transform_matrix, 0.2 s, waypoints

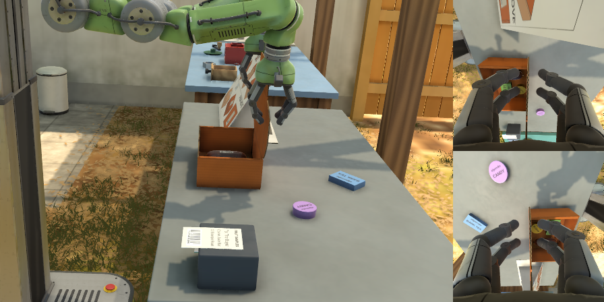R 605 -207 1015, 0 14 -99, -100 0 0, 30, tips 19 -23 147, 18 23 146, -18 23 146, -18 -23 146. L 604 117 1015, 0 -14 -99, 100 0 0, 30, tips 18 23 147, 18 -23 147, -18 -23 147, -18 23 146. Base. Camera 435 -1421 1384, 5 93 -36, 100 -3 6
right matrix: 0.003 -1.000 -0.002 0.605 -0.990 -0.003 0.138 -0.207 -0.138 0.002 -0.990 1.015; gripper: 0.030; thumb: 0.019 -0.023 0.147; index: 0.018 0.023 0.146; middle: -0.018 0.023 0.146; ring: -0.018 -0.023 0.146
left matrix: -0.004 1.000 -0.001 0.604 0.990 0.004 -0.140 0.117 -0.140 -0.001 -0.990 1.015; gripper: 0.030; thumb: 0.018 0.023 0.147; index: 0.018 -0.023 0.147; middle: -0.018 -0.023 0.147; ring: -0.018 0.023 0.146
base: 0.000 0.000 0.000

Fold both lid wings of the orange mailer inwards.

right gripper: 0.021; thumb: 0.019 -0.018 0.147; index: 0.018 0.019 0.146; middle: -0.018 0.019 0.146; ring: -0.018 -0.018 0.146
left gripper: 0.020; thumb: 0.018 0.018 0.147; index: 0.018 -0.018 0.147; middle: -0.018 -0.018 0.147; ring: -0.018 0.019 0.146
